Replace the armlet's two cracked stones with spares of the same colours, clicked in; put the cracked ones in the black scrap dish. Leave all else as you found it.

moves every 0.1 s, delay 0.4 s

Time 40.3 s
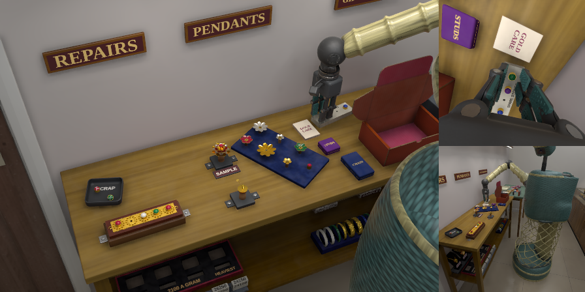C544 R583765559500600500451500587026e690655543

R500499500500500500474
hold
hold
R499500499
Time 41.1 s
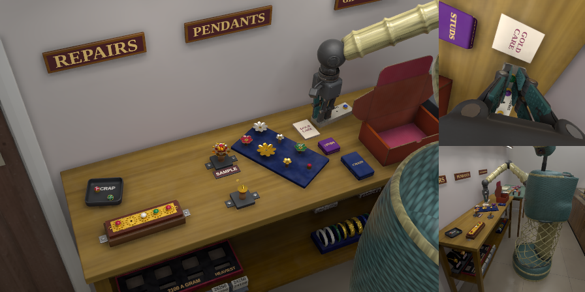C544 R583766559500600500451500587011e690655543

R500495499
R500489499
R498481499
R495474496
R484471486
R473475476
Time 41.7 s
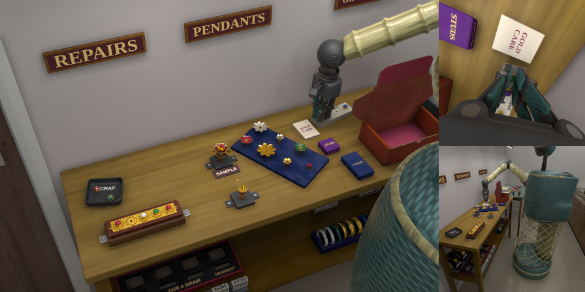C544 R583766559500600500451500587011e690655543

R465485470500501499500
R461495467
R460499466499501501500
R461500466499502501500
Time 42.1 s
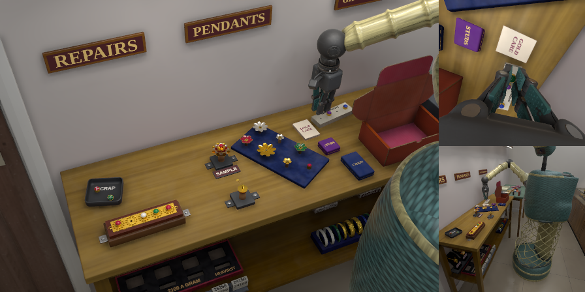C544 R580755557500600500451500587011e690651541

R461500466
R460499465500501501500
R460499466500501501500
R461500466
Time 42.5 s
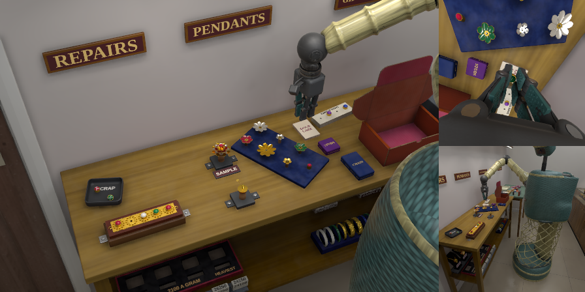C544 R564751543501600500452500588011e671640542

R461500466499502501500
R460499467
R460499467
R460499467500501501500
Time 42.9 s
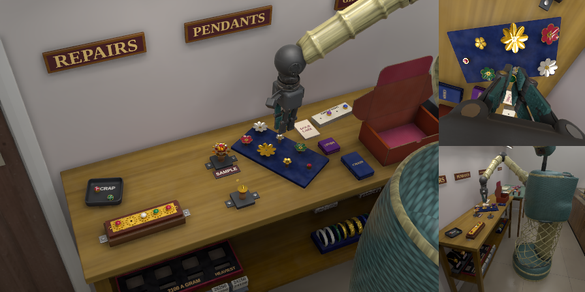C544 R546751528501600501454500589011e648632541

R460500467500502501500
R459500468
R459500469500501500500
R458499470500502500500e455499482
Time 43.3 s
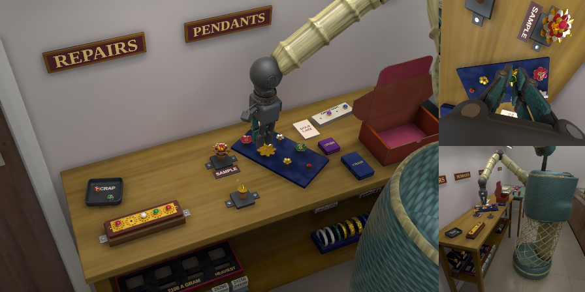C544 R529751513501600500455500589011e626628537

R457499470e456500481
R457499470500501501500e458502481
R457499471499501501500e459505480
R457499472500502501500
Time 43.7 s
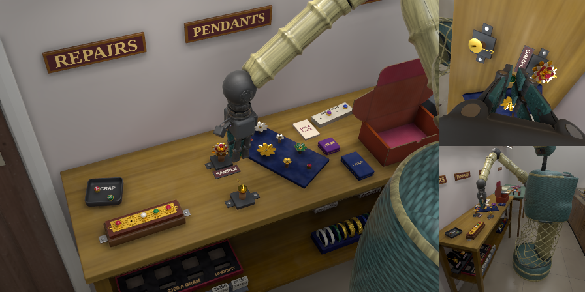C544 R511751499501600500457500590011e605627531

R457500471
R457500471500501501500
R457499471
R458499471500501501500
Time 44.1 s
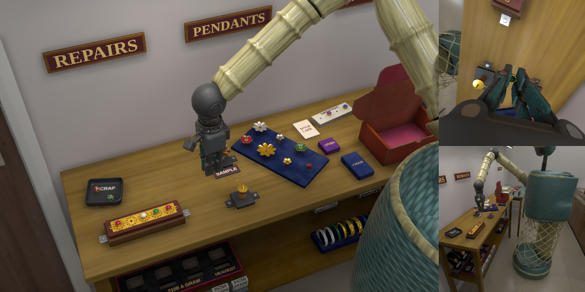C544 R491750485501600500459500591011e585628522

R457499471500502501500e464511473
R457500471e465512472
R457500471
R458502472500501501500
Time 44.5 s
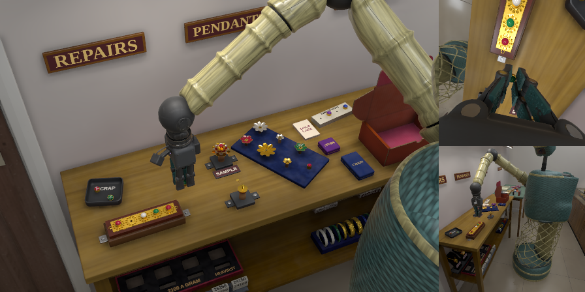C544 R472750473501600500461500592011e568632512

R463507476
R471513481
R484515489
R495513497
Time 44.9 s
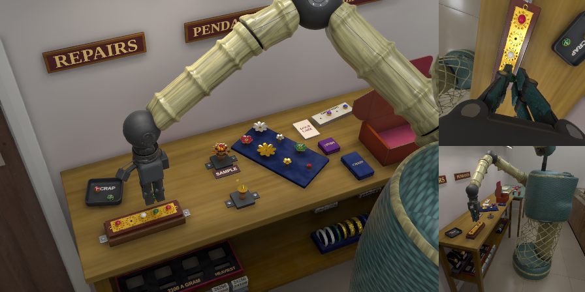C544 R453750460501600500463501593011e552638500

R500508501
R501504501
hold
hold
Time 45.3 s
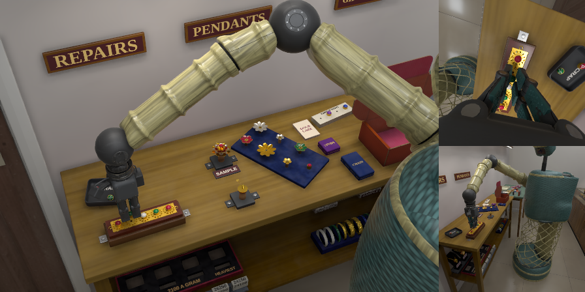C544 R440755451501600500463500593011e541647492

R500500501
hold
R500500500
hold
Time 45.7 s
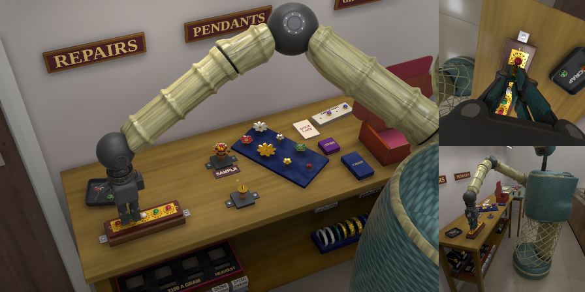C544 R440757451500600500463500593011e541648492

hold
R500501501
R500503501e499499497
R500504501
R500503500
R500503500
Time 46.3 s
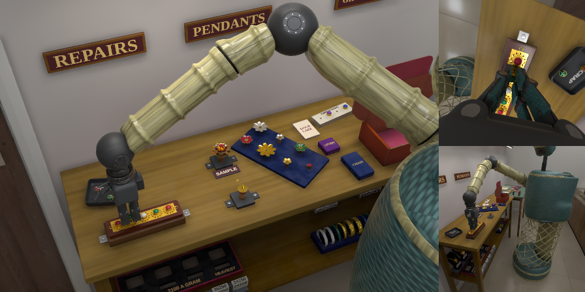C544 R440757451500600500463500593011e541648492

R500504500
R500506500
R500506500
R500507500
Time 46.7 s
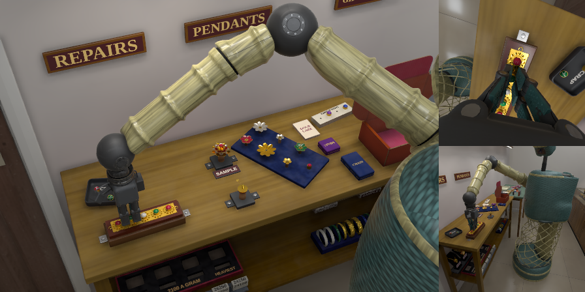C544 R440759451500600500463500593011e540648491

R500508500
R500509500
hold
hold
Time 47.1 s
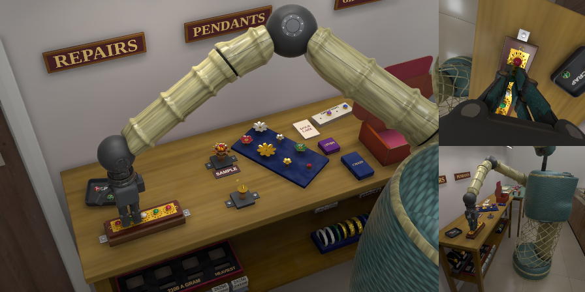C544 R440760452500600500463500593011e540649492

R500505499
R500502499
R500500499
R500499499
R500498499
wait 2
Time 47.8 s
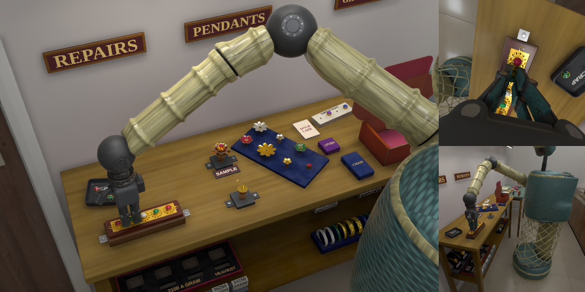C544 R440760451500600500463500593011e540649492

R500498499500500500515
hold
hold
R500500500
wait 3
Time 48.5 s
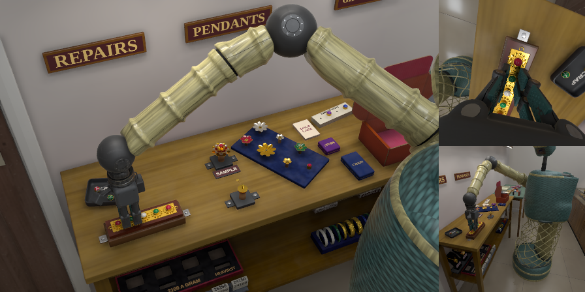C544 R440760451500600500463500593026e540649492

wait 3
R501500501
hold
R500500500
hold
R500499499
R500494500
R500486500
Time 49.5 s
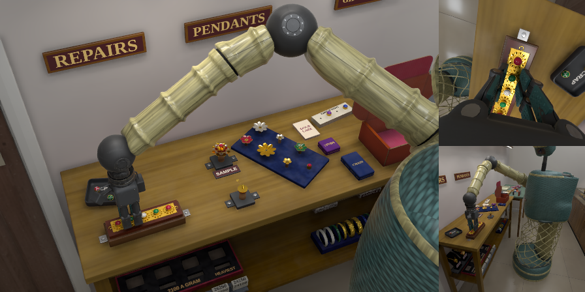C544 R441760452500600500463500593026e540649492

R502474500
R505464500
R512462501e516475502
R517466501e518474503
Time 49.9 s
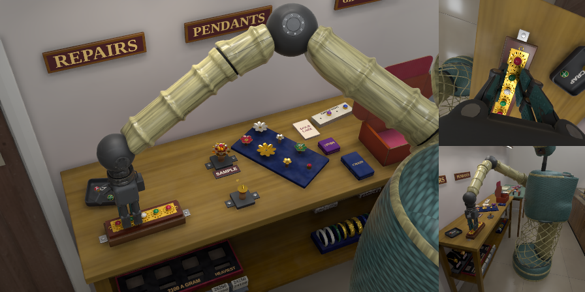C544 R440758452500600500463500593026e540648492

R515474501
R510485500
R505495500
R501499500
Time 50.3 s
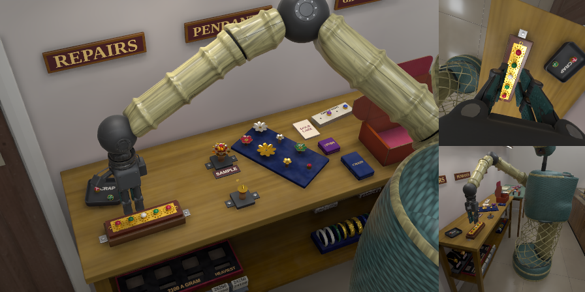C544 R444743452500600500463500593026e546640493

hold
hold
hold
hold
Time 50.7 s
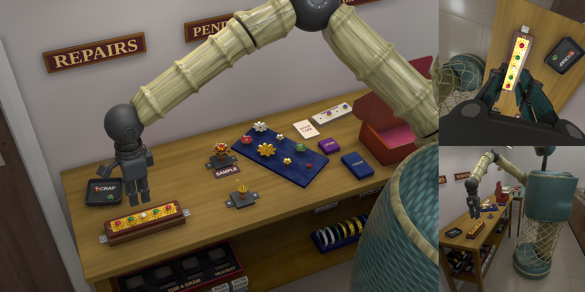C544 R448737452500600500463500593026e551634494

hold
hold
hold
hold
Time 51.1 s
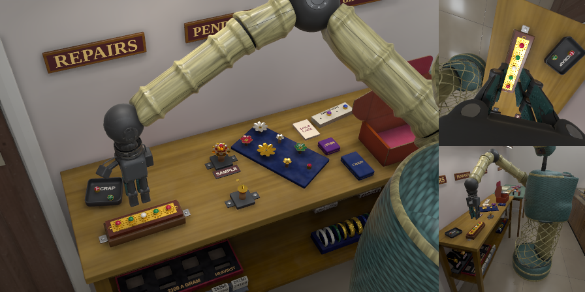C544 R448737452500600500463500593026e551634494

hold
hold
hold
hold
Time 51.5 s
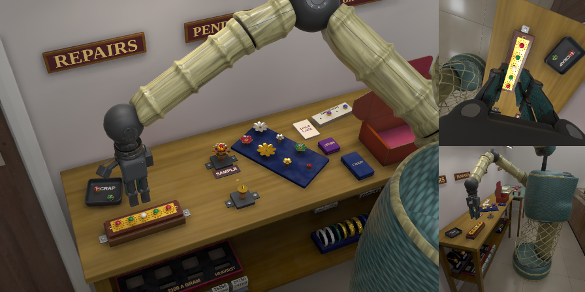C544 R448737452500600500463500593026e551634494

done
